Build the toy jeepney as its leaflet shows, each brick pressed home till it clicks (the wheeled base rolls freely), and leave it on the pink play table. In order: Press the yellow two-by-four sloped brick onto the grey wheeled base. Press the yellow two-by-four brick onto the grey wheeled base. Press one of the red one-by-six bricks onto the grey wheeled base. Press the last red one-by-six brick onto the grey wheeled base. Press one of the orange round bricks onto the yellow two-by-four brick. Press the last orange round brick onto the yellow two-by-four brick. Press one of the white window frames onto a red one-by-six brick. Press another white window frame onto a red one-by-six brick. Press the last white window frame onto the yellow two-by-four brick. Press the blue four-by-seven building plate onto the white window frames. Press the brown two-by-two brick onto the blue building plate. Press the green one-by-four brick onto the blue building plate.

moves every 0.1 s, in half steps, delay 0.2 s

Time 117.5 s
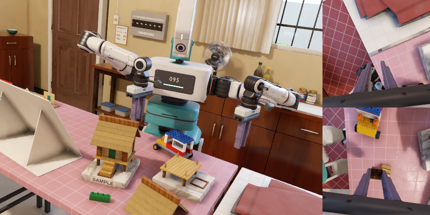C518 R490616545499600501439500420031e427535575 L596617514500600500430500429028e654571555

R602480443498510500500
R602482443498510500500
R602486441498508498500
R598492445498506498500
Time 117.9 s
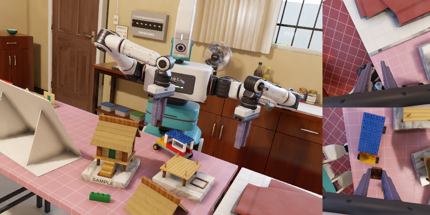C518 R516610531499600501432499427031e450533563 L596617514500600500430500429028e654571555

R588498449498504498500
R565508460
R535520477498502500500
R510520488
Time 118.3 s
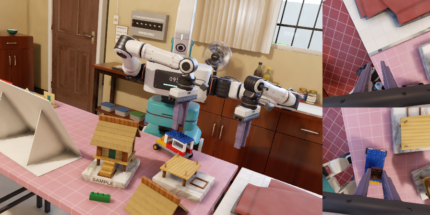C518 R536609521499600501430500429031e471538557 L596617514500600500430500429028e654571555

R500510494
R498504498
hold
hold
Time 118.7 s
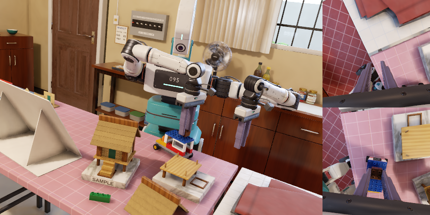C518 R538612519499600500429500429031e472539556 L596617514500600500430500429028e654571555

R500504500
R500508502
R500508502
R500504500498500498500
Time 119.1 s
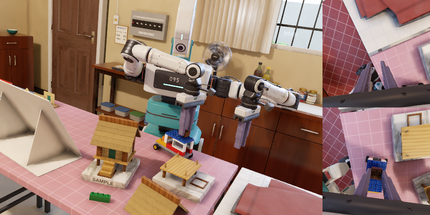C518 R537613519499600500429500429031e472539556 L596617514500600500430500429028e654571555

R500504500
hold
R500502500
hold
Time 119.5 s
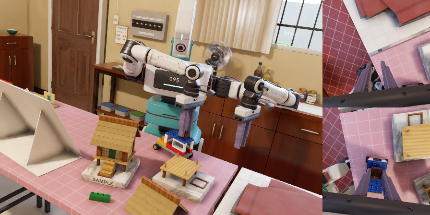C518 R537614520500600499429500429031e471539556 L596617514500600500430500429028e654571555

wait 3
R500502500
R500504500
R500506500
hold
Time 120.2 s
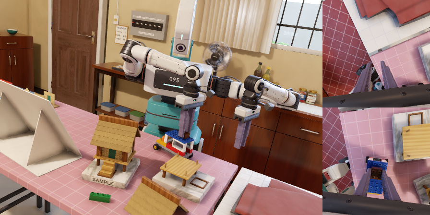C518 R538615520500600499429500429031e471540555 L596617514500600500430500429028e654571555

R500508500
R500512500502500502500
R500516502e510502498
R500520502502498502500
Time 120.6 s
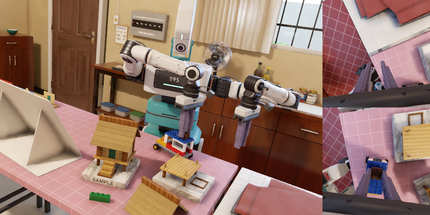C518 R538615520500600500429500429031e472540555 L596617514500600500430500429028e654571555

R500520504
hold
hold
hold
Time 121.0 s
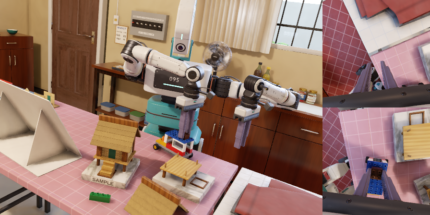C518 R538615520499600500429499429031e472540555 L596617514500600500430500429028e654571555

hold
hold
R500510502502500500500
R500504500502500500513
R500502500
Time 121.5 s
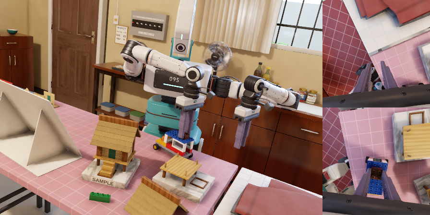C518 R537615520499600500429499429031e472540555 L596617514500600500430500429028e654571555

hold
hold
R500496500
R500478500
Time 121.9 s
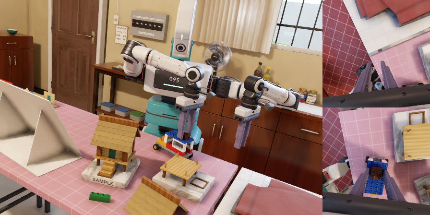C518 R538616520499600501429500429044e473540555 L596617514500600500430500429028e654571555

R498458500500502500540
R490450498498510498500
R478454493496524496500
R462464489492542496500
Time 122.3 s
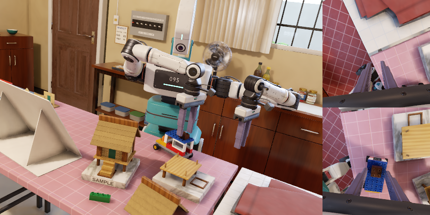C518 R537609520500600500428500430075e472537557 L596617514500600500430500429028e654571555

R450474485490558494500
R446482484488564494500
R446488484488566496500e463464531
R448492484488566498500
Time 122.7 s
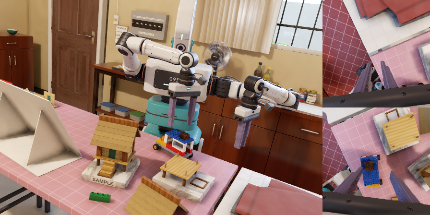C518 R528602517503600493408500460084e461530562 L596617514500600500430500429028e654571555

R448492484488566500500
R444494484488566502500
R442496484486566504500
R440498486488560504500
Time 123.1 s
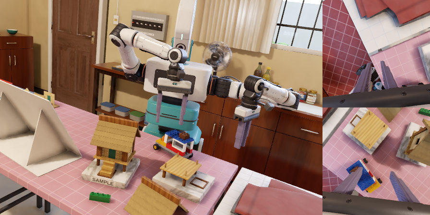C518 R515600513497598482401500517084e456523569 L596617514500600500430500429028e654571555

R440498486492550504500
R450500489496532504500
R464500491498514502500
R482500495498504502500
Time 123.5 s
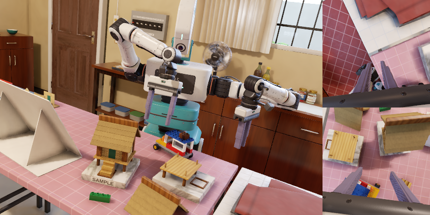C518 R503600510488597478413501550084e455519572 L596617514500600500430500429028e654571555

R494500500
hold
hold
B500500501
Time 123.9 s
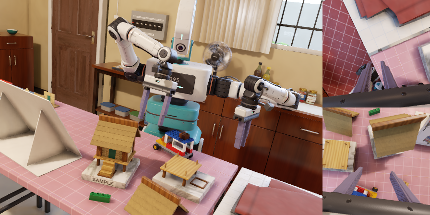C518 R500600509486596477415500553084e454519573 L596617514500600500430500429028e654571555

B500500508
B500500522
R502500500 L502500500 B500500537
B500500550
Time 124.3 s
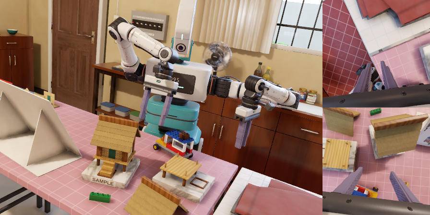C518 R503600508487596477414500550084e456519571 L599617516500600500432500427028e656571559

R502500500 L502500502 B500500560
R502500500 B500500566
R502500500 B500500568
B500500567
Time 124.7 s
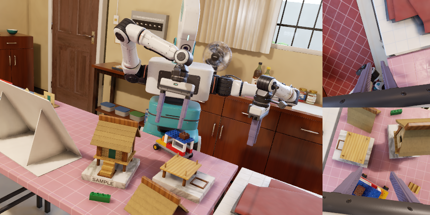C518 R524600505491596475406500534084e466519558 L617617530500600500446500416028e666571582

B500500563
B500500554
B500500543
B500500529
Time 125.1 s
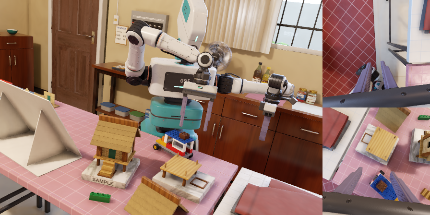C518 R549600506496596474401500514084e480519546 L635617550500600500465500406028e671571609

B500500514
R496500498 L498500498
hold
hold
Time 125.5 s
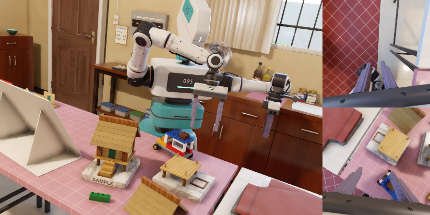C518 R554600507497596474401500510084e484519543 L637617554500600500469500405028e671571617

hold
R490474492
R475450479
R451446461
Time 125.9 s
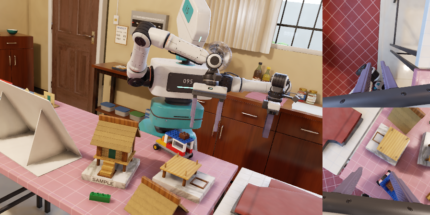C518 R553597506497596474401500510084e483519544 L637617553500600500468500405028e671571616

R430454442
R416466430
R412478427
R412490427
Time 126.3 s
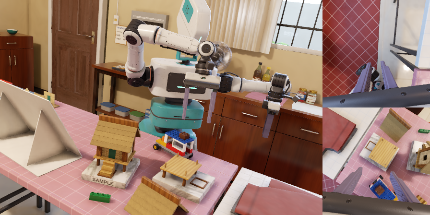C518 R538587494498596474401501510084e472519543 L637617553500600500468500405028e671571616

R410496425
R410502425e460520491
R412508425e466520491
R414514427
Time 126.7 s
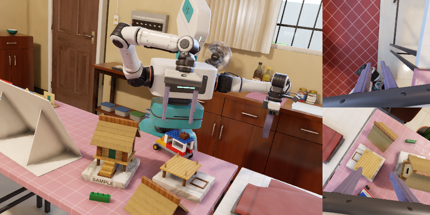C518 R518586477498597474401501510084e460524540 L637617553500600500468500405028e671571616

R412520427
R412524427
R416530430
R418540430e483550475
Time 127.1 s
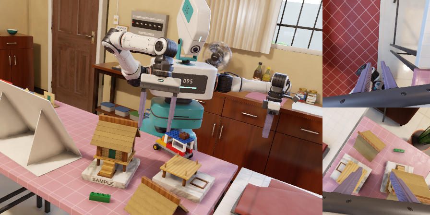C518 R499590461498597474400501510084e454531537 L637617553500600500468500405028e671571616

R420548432
R424558436
R430566440
R439580448
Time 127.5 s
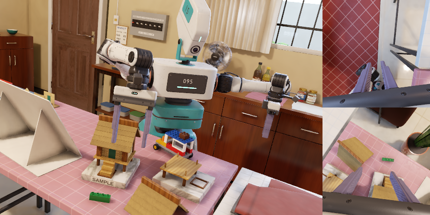C518 R481601446498597475401500510084e452542531 L637617553500600500468500405028e671571616

R451590457
R467592469
R481586481
R492564492
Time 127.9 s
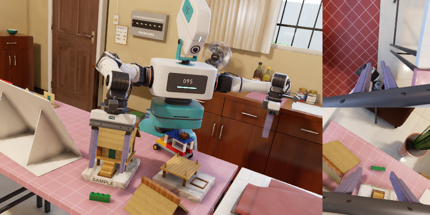C518 R470620436498597475401500510084e453554526 L637617553500600500468500405028e671571616

R498542496500498500500
R500520498
hold
hold
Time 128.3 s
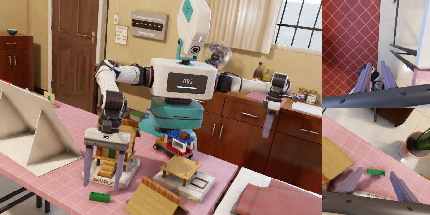C518 R469630435498597474400500509084e453560525 L637617553500600500468500405028e671571616

hold
R500514500500498500500
R500528500500496500500
R500534500
R500530500
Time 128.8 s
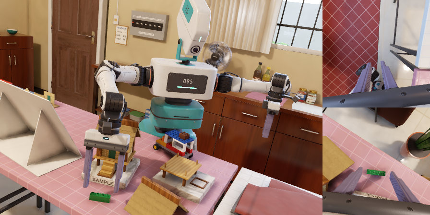C518 R469632435498597474400500508084e452561525 L637617553500600500468500405028e671571616

R500522500
R500514500
hold
R500502500
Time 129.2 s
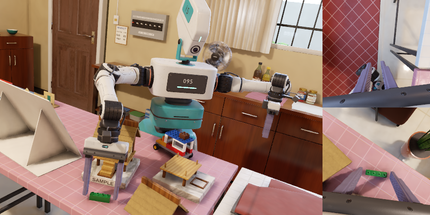C518 R468638435498597474400500507084e452563524 L637617553500600500468500405028e671571616

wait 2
R500500500500500500460
R502500500500500500460
R502500500500500500460
hold
R500500500500500500460
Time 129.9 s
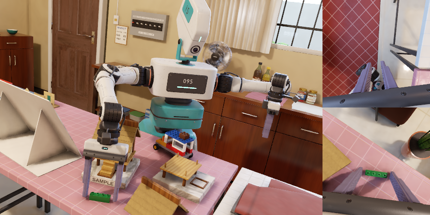C518 R469639435498597474400500507076e452563524 L637617553500600500468500405028e671571616

R500500500500500500490
R500494500500500500490
R500468500500500500490
R502434502500498500500
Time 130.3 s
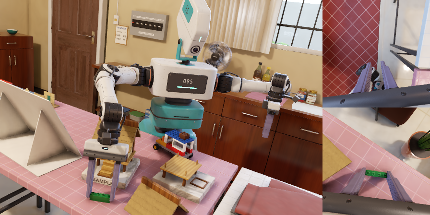C518 R469638435498597474400500507063e452563524 L637617553500600500468500405028e671571616

R506404510500494500500
R511388520500490500500e491440518
R521386535502486500500
R529392549502482500500
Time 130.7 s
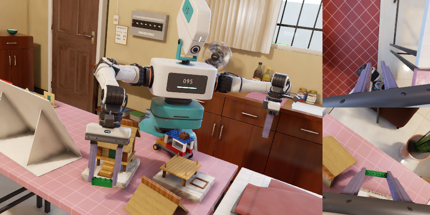C518 R471616438500596474400500502063e450553527 L637617553500600500468500405028e671571616

R536402561502480500500
R542410571502478500500
R550422581502476500500
R553434590502474500500
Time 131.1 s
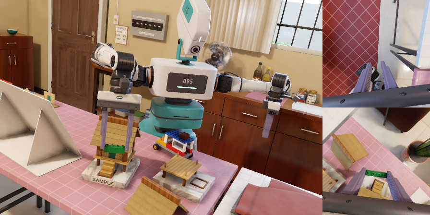C518 R478596450503596474401500488063e444541535 L637617553500600500468500405028e671571616

R557446596502474500500
R559458600502474498500e475472537
R563468602502474498500
R563478606502472500500
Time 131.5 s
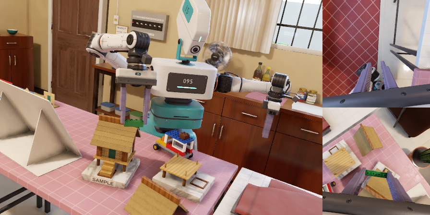C518 R490584471508596475405500468063e437534544 L637617553500600500468500405028e671571616

R563488606502472500500
R565498606504474498500
R565508608504476498500
R565518608502476500500e500486512
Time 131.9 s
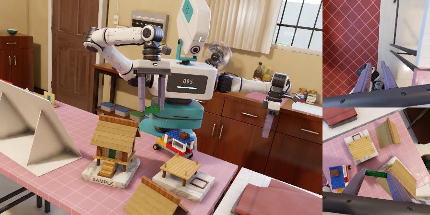C518 R504580494513596477414499450063e433532549 L637617553500600500468500405028e671571616

R563532604502476500500e506486508
R561546600502478498500e510490500
R557564592502482498500
R550578581502484498500
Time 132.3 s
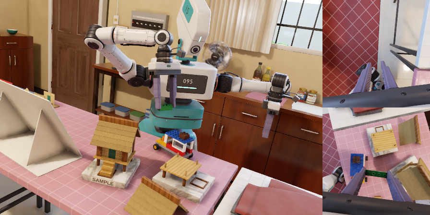C518 R517587517516597479424499436063e434529551 L637617553500600500468500405028e671571616

R536588561504488498500
R525588539
R513570518502498498500e515508482
R504546506
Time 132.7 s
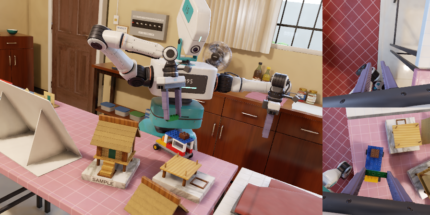C518 R525605531518597482429500430063e439529547 L637617553500600500468500405028e671571616

R500522502
hold
hold
hold
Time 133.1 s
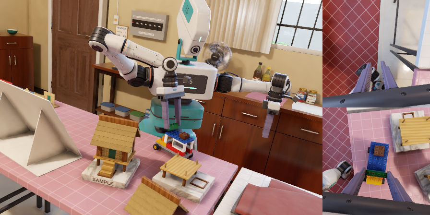C518 R525611532518597482429500429063e440530545 L637617553500600500468500405028e671571616

R500504500
R500508500
R500508500500498500500
hold
R500504500
